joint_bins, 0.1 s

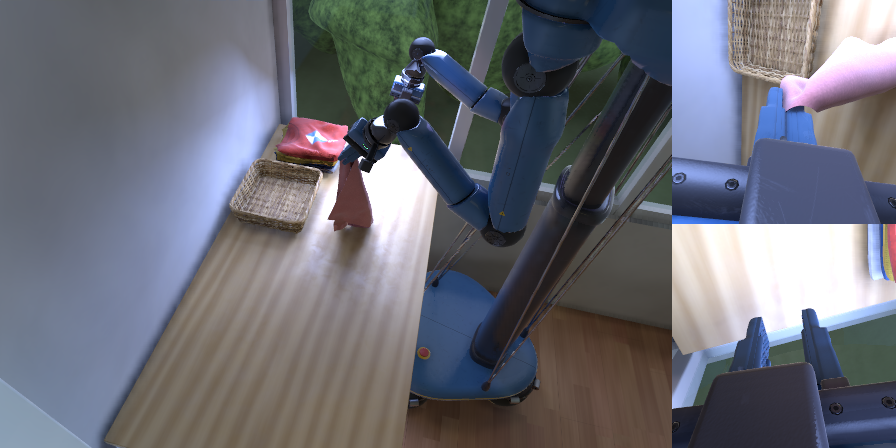R joints 6 -3 115 9 -105 -106, 439 -217 177, 14 14 -98, 96 22 17, 31. L joints -4 -14 143 3 -92 -80, 430 180 304, 59 -9 -80, -80 -11 -58, 5. Torso joints 788. Base. Camera 62 968 1036, 29 -59 -75, -88 -47 3

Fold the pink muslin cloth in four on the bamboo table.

128 128 128 128 128 128 84 128 128 128 128 128 128 1 128 128 128 128
